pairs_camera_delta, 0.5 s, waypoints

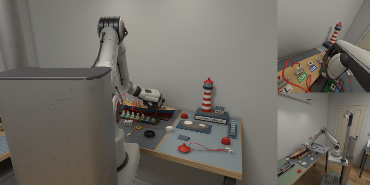R 119 103 1284, 29 77 57, 95 -28 -12, 0, tips 24 52 155, 26 79 156, 9 64 89, -14 61 80, -32 60 72. Base. Camera 534, -2 -96 -29

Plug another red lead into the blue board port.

position x=-3 y=+2 z=+1 rotation rx=+0.0 ry=-0.3 rz=+1.0 thumb thumb_x=+0 thumb_y=+4 thumb_z=-2 index index_x=+0 index_y=-2 index_z=-1 middle middle_x=+0 middle_y=-1 middle_z=+3 ring ring_x=+0 ring_y=-1 ring_z=+3 little little_x=+1 little_y=-1 little_z=+2 | base forward=+0 left=+0 turn_left=+0.0
